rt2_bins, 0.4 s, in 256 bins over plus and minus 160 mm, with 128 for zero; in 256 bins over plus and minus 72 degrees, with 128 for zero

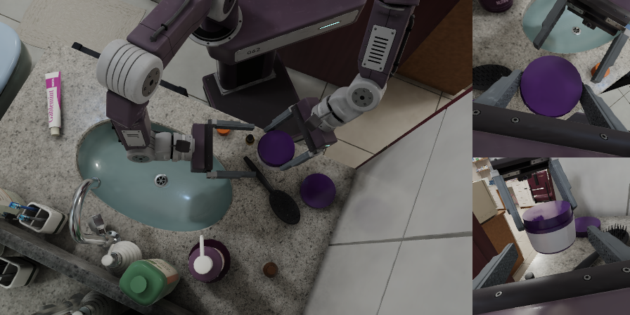R 377 -211 98, 33 92 -21, 94 -34 0, 110. L 399 -146 120, 0 -61 -79, -100 0 0, 91. Camera 594 -332 1005, -23 9 -97, 35 94 0

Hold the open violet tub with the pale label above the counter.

0 143 170 119 128 128 128 0 128 128 128 128 128 128 70
